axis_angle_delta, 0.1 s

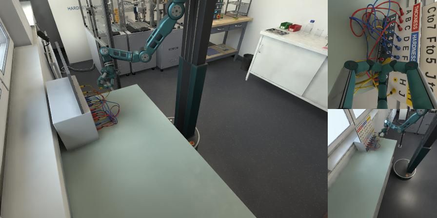R 602 -33 142, 65 53 -55, 75 -29 60, 1, tips 0 -10 137, 5 3 134, -9 5 137. Base. Camera 770 1008 792, -41 -65 -64, -86 52 2

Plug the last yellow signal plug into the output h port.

position: 2.9 -2.9 0.9; rotation: 0.11 0.34 -0.93 20.1; gripper: 0.0; thumb: 0.0 1.0 -0.7; index: -0.8 -0.5 -0.7; middle: 1.3 -0.8 -1.1
base: 0.0 0.0 0.0
